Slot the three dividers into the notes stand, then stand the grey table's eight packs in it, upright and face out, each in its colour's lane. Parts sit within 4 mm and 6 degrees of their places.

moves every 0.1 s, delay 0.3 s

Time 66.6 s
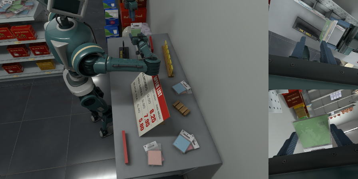C555 R501686512471515595404491472082e521648392 L494662522503600492540492409038e420602542

L504515498
L502516498
L500515498e502503500
L500511499e501501499
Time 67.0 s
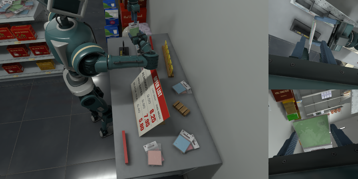C555 R498688519462509592408500462082e520649401 L498666520503600492538492408038e424604541

L500506500500500500462
hold
L500501500
hold
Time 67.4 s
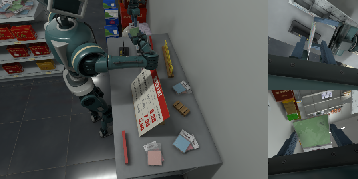C555 R498688519462509592407500462082e520649401 L498672519503600492538492408038e425606541

hold
hold
hold
hold
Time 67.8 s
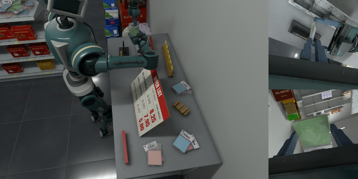C555 R498688519462509592407500462082e520649401 L498673519503600492538492408006e425606541

L500500499499500500500
hold
hold
R499500501500500500516
hold
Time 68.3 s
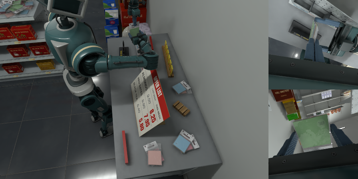C555 R499688519462509592407500462082e520649401 L498673519503600493538492408000e425606541

L500500500
hold
hold
R502500496
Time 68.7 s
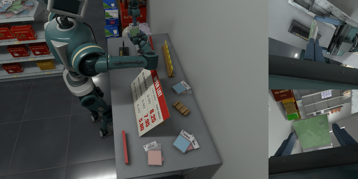C555 R498688519462509592408500462097e520650401 L498673519503600492538491408000e425606541

R504499492
R507498484
R509498476
R512495472
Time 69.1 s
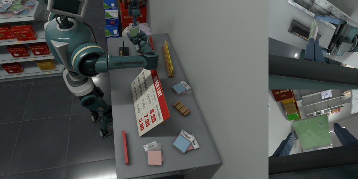C555 R498688519462509592407500462098e520650401 L498673519503600492538491408000e425607541

R512490473501501502500
R508481484503503505500
R503470498505505508500
R498460510507507510500 L501500501500498500500
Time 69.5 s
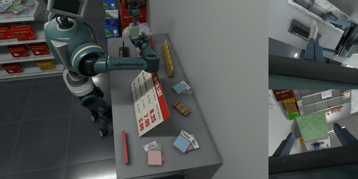C555 R502687510462509592407500462098e521647393 L498673519503600492538491408000e425607541

R497454516509509512500e499514497 L502501501500495500500
R502452509510510513500e497523491 L504502501500488501500
R509452496511512513500e494531480 L507503502500480502500
R517457477510513512500e488539467 L509503503500474502500
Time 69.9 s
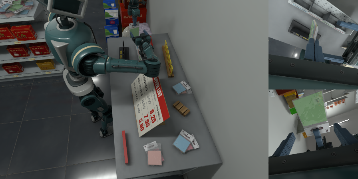C555 R504675507469499595405493469098e520647386 L498673519503600492539491408000e425607541

R520465464509512509500e482544460 L510504502500470502500
R522471455508512506500e475545456 L509504503500468503500
R523476449507512504500e469542457 L508504503500466503500
R523480445506512502500e468529455 L506504503500465502500e506503497
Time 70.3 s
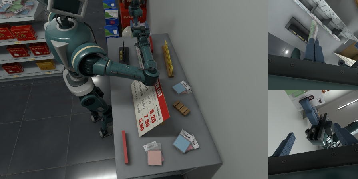C555 R506658508484483597404480481098e518659378 L501674520503600492557492418000e427606539

R521484444505511500500e471510454 L504503501500464502500e504503499
R517486442503509498500e473488449 L501504501500464502500e502501498
R515488440501507496500e474464443 L499503501500465502500e501502501
R511489439498505493500 L497502500500465502500
